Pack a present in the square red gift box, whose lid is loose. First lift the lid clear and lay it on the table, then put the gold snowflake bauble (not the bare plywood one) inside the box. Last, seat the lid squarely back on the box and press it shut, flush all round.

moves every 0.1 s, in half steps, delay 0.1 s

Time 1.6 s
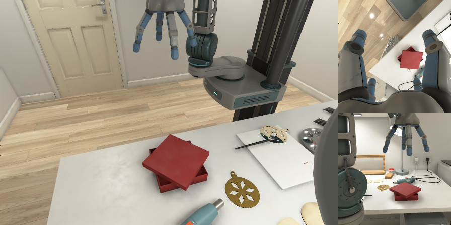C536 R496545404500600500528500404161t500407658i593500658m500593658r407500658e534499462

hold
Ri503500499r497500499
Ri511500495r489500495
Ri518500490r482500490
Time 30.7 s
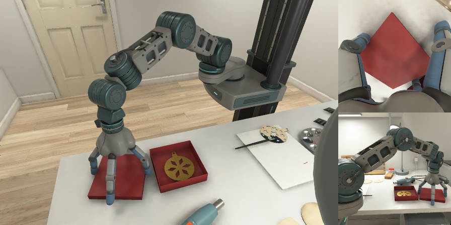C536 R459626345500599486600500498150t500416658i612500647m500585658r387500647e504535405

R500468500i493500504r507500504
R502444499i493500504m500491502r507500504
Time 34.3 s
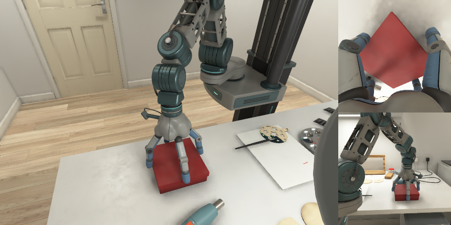C536 R503619352506599484596499529151t500416658i599500655m500586658r403500655e526511413

R500514500
R500512500
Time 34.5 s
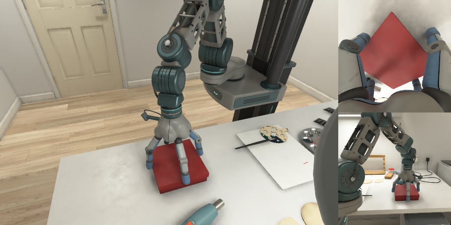C536 R503620352507599484596498529151t500416658i599500655m500586658r403500655e526512413

R500508500
R500508500
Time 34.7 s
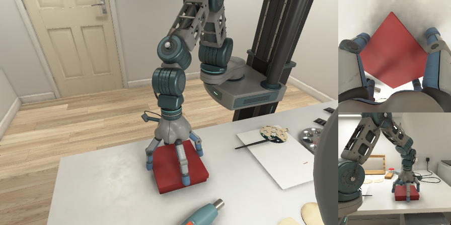C536 R503621352506599484596499529152t500416658i599500655m500586658r403500655e525512412

R500508500
hold
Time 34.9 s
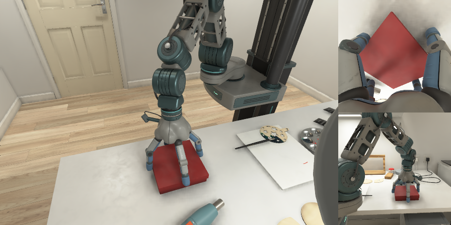C536 R503622352506599484596499529152t500416658i599500655m500586658r403500655e525512412

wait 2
R500500500
hold
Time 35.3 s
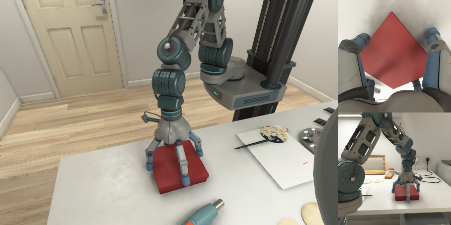C536 R503622352506598484596499529152t500416658i599500655m500587658r403500655e525512412

hold
hold
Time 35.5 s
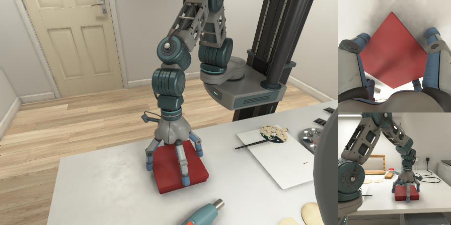C536 R503622352506599484596498529154t500415657i598500655m500587657r403500655e525512412

R500500500
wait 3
Rt500504501i499500500m500493502
Rt500501500m500498500
Rt500499500i501500500m500501500
Rt500497500i501500500m500503500
Rt500494500i502500499m500505500r498500499
Rt500492500i513500492m500505500r486500493
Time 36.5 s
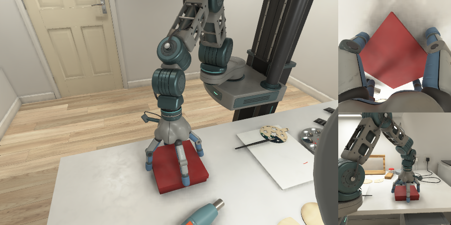C536 R503622352506599484596498529158t500413657i599500655m500589657r403500655e525512412

Rt500495500i515500491r482500490
Ri515500491
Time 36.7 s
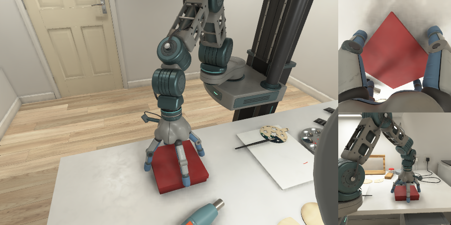C536 R503622352506599484596499529161t500407657i605500651m500593657r395500652e525512412

R500494500i512500492r486500490
R502474504i510500492r490500492
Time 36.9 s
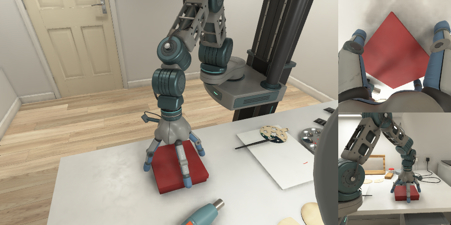C536 R503622352506599484596498529161t500406657i615500646m500594657r386500646e525512412

R504450507i507500494r492500494
R509426516
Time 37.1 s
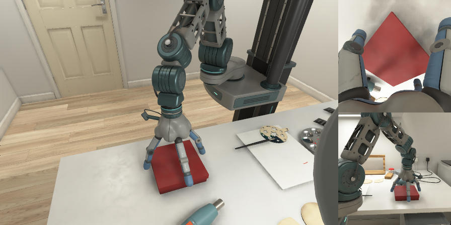C536 R503618353506599484596499529161t500406657i621500641m500594657r379500641e526511413

R515414528r498500498
R530422550
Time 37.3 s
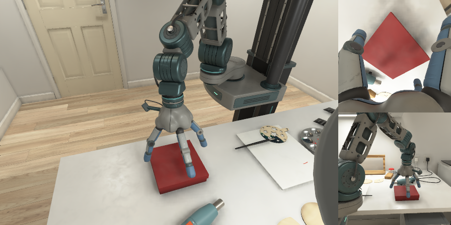C536 R504610355506598484596499529161t500406657i623500639m500594657r377500639e528508417

R540436569i501500499
R545446578
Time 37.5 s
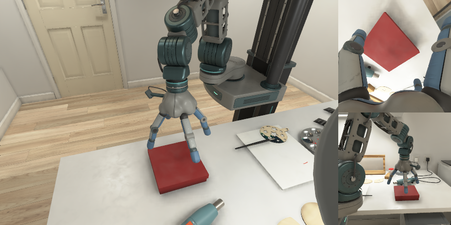C536 R507602360506598484596499529161t500406657i623500639m500594657r376500639e532504424

R543454574
R536464560
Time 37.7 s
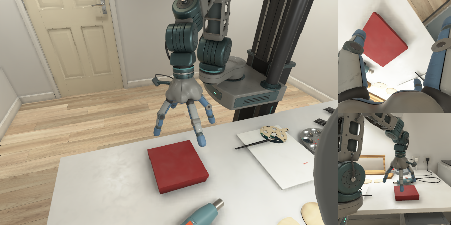C536 R512596369506598483596499529161t500406657i624500638m500594657r376500639e537501434

R526476543
R513490523
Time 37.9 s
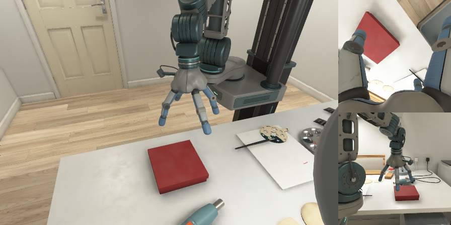C536 R516593374506598483596499529161t500406657i624500638m500594657r376500639e542499442

R504498507
R500500500
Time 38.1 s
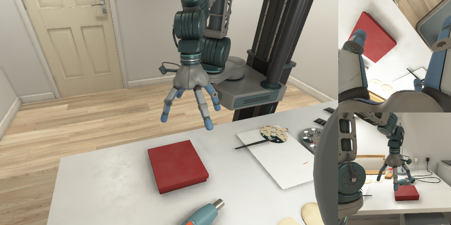C536 R517592376506598484596499529161t500406657i624500638m500594657r376500639e543499445

hold
hold
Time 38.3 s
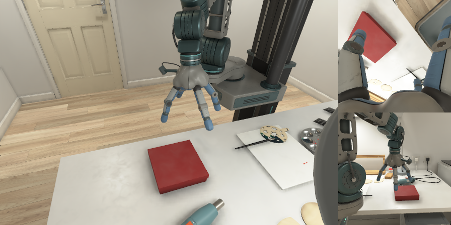C536 R517592376506599484596499529161t500406657i624500638m500594657r376500639e543499445

hold
hold
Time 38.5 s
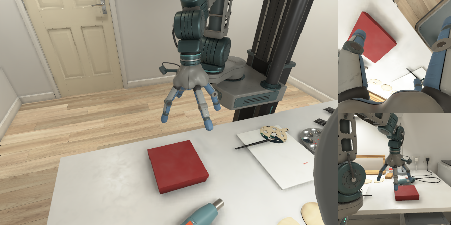C536 R517592376506599484596499529161t500406657i624500638m500594657r376500639e543499445

hold
hold
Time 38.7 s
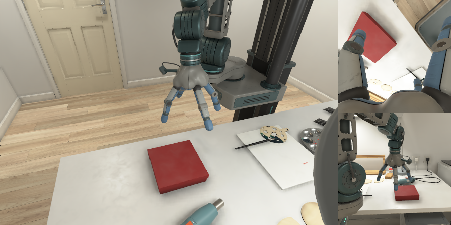C536 R517592376506599484596499529161t500406657i624500638m500594657r376500639e543499445

hold
hold
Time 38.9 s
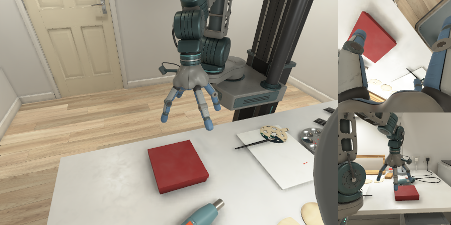C536 R517592376506599484596499529161t500406657i624500638m500594657r376500639e543499445

done
